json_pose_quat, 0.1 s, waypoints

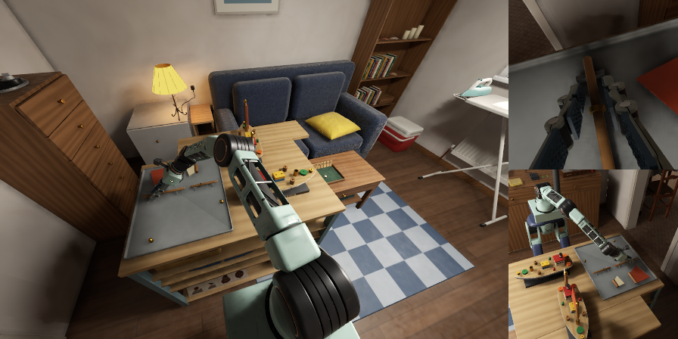R 632 435 851, -1 74 -67, 100 1 0, 26. Base. Head -16 45. Camera -2 113 1532, 68 -19 -71, -27 -96 0
{"arm": {"position": [0.632, 0.435, 0.851], "rotation": [0.286, -0.644, -0.650, -0.285], "gripper": 0.026}, "base": [0.000, 0.000, 0.000], "head": [-0.277, 0.785]}

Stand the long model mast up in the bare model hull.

{"arm": {"position": [0.632, 0.434, 0.851], "rotation": [0.281, -0.648, -0.650, -0.282], "gripper": 0.000}, "head": [-0.269, 0.780]}
